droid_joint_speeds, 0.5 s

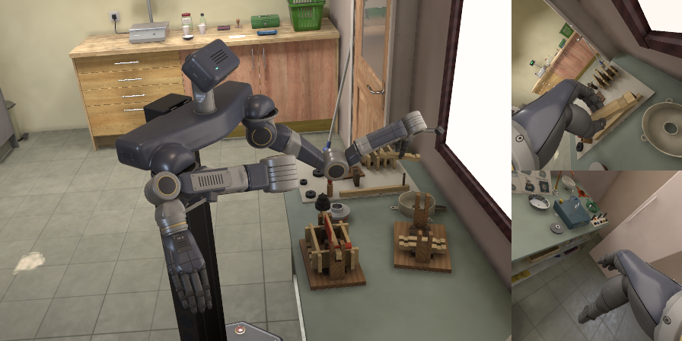R joints -11 106 65 121 -80 -96 -78, 322 -439 1151, 0 0 -100, 85 -53 0, 96, tips 15 -12 123, 21 106 124, 4 106 125, -13 107 122, -28 104 102. L joints 38 61 -8 54 -43 -108 63, 430 634 1025, -19 10 -98, 44 -88 -17, 16, tips 15 -30 124, 24 -61 125, 7 -61 125, -10 -43 55, -22 -42 51. Torso joints 610. Base. Camera 943 -1065 1908, -50 72 -48, 84 54 -7

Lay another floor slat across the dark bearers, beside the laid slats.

[0.00, 0.00, 0.00, 0.00, 0.00, 0.00, 0.00, 0.00, 0.000, 0.000, 0.000, 0.000, 0.000, 0.000, 0.000, 0.000, 0.000, 0.000, 0.000, 0.000, 0.000, 0.000, 0.000, -0.43, 0.19, 0.05, -0.39, 0.07, -0.04, 0.42, 0.99, 0.000, 0.000, 0.000, 0.000, 0.000, 0.000, 0.000, 0.000, 0.000, 0.000, 0.000, 0.000, 0.000, 0.000, 0.000, 0.000, 0.000, 0.000, 0.000]
